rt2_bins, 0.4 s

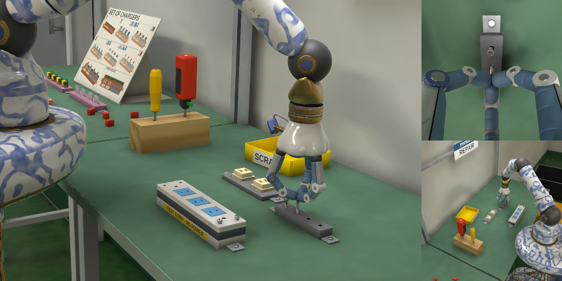R 303 -481 45, 0 1 -100, 58 -82 -1, 3, tips 0 -10 133, 8 5 133, -8 4 133. Base. Camera -674 -937 467, 80 53 -28, 56 -83 3

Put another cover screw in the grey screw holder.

0 128 128 123 128 128 128 255 128 128 127 128 128 128 128 128 128 128 128 128
